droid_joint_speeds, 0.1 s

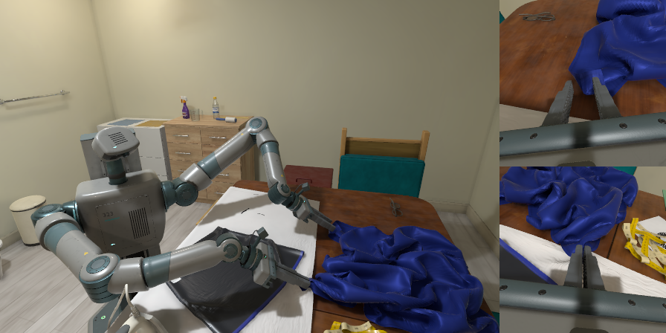R joints 89 -18 -82 63 -117 41 26, 663 443 804, 39 76 -52, 89 -45 0, 3. L joints 6 122 -29 125 47 -66 -64, 448 736 789, 35 72 -60, 90 -43 0, 38. Torso joints 397. Camera 1193 13 1446, -83 41 -36, 46 89 -4

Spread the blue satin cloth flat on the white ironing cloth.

[0.03, 0.03, 0.02, 0.05, 0.01, 0.04, 0.02, 1.00, 0.27, 0.21, -0.22, 0.16, 0.00, 0.21, -0.13, 0.70, 0.000]
